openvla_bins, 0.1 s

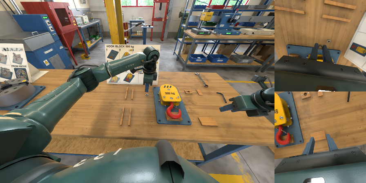R 417 82 419, 2 40 92, 100 2 -3, 40. L 59 -18 561, -2 71 70, 12 -69 71, 16. Base. Head 14 43. Camera 1338, 0 -73 -68

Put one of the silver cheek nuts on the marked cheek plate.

128 128 128 128 128 128 92 128 128 128 128 128 128 29 128 128 127 128 128
